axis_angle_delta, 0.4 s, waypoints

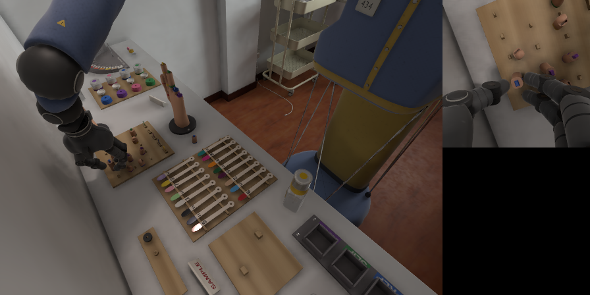R 941 -217 832, -2 -21 -98, -95 30 -5, 20, tips 0 -22 176, 15 21 178, -15 21 178. Base. Camera 853 332 1365, -32 -58 -75, -85 53 -5

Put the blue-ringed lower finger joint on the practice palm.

position: 0.0 0.0 0.0; rotation: 0.43 -0.90 0.08 0.2; gripper: 1.5; thumb: 0.0 0.4 0.0; index: 0.0 -0.4 0.0; middle: 0.0 -0.3 0.0
base: 0.0 0.0 0.0
